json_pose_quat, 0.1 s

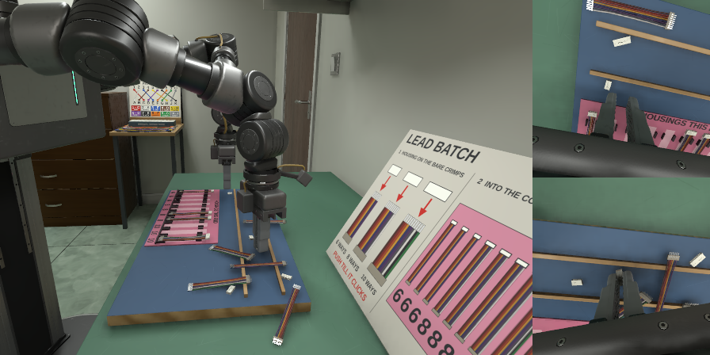R 647 -87 39, 0 0 -100, 60 -80 0, 7. L 486 211 60, 0 0 -100, 30 -95 0, 15. Camera 750 -638 339, -16 95 -28, 98 18 2
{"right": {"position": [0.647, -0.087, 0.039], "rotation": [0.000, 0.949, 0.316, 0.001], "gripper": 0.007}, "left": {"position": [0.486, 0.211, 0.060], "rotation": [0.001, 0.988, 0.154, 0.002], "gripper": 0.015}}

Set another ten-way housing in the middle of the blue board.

{"right": {"position": [0.640, -0.080, 0.053], "rotation": [0.000, 0.967, 0.255, 0.001], "gripper": 0.000}, "left": {"position": [0.528, 0.207, 0.048]}}
